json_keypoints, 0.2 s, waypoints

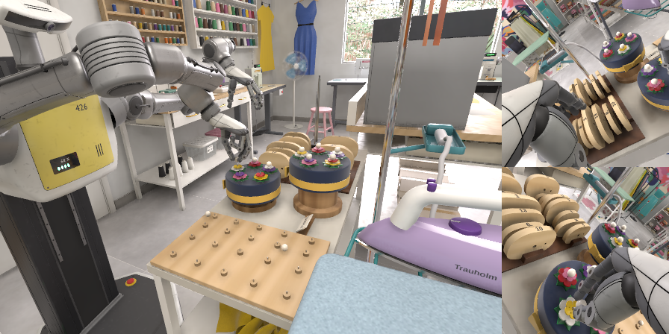R 473 268 152, 0 -1 -100, 95 30 -1, 6, tips 17 39 135, 26 61 136, 6 62 136, -11 47 60. L 402 502 270, 0 0 -100, -100 0 0, 104, tips 9 10 133, 25 -112 135, 6 -113 135, -11 -113 131. Base. Camera 831 -468 452, -36 85 -38, 93 37 -5
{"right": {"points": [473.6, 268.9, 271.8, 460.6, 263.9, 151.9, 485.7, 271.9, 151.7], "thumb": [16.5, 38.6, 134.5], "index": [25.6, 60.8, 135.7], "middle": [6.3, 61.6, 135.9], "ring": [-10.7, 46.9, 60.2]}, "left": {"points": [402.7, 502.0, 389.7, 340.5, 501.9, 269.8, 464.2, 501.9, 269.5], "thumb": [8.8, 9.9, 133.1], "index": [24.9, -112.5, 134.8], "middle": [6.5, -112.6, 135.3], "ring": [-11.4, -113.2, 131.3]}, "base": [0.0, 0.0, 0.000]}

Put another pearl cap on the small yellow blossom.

{"right": {"points": [473.0, 268.0, 267.5, 462.7, 265.1, 147.6, 481.8, 271.1, 147.5], "thumb": [16.0, 51.6, 129.5], "index": [24.0, 53.8, 133.1], "middle": [6.6, 54.2, 132.8], "ring": [-10.6, 46.3, 60.3]}, "left": {"points": [402.6, 501.6, 389.1, 340.6, 501.6, 269.2, 464.3, 501.5, 269.1]}, "base": [-0.1, 0.0, 0.000]}
